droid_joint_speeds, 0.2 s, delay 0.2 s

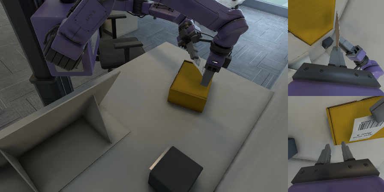R joints 144 1 -3 78 26 -83 47, 566 -270 165, -6 3 -100, 47 88 0, 36. L joints 80 20 105 84 -56 -46 -83, 547 -153 190, 9 -92 -39, 54 -28 79, 0. Torso joints 648. Base. Camera 272 -793 596, 9 71 -70, 100 -7 5

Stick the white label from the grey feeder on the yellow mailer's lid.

[-0.18, -0.19, 0.13, -0.17, 0.07, 0.04, 0.18, 0.61, -0.18, 0.19, -0.15, 0.30, -0.18, 0.28, -0.09, 1.00, 0.000, 0.000, 0.000, 0.00]
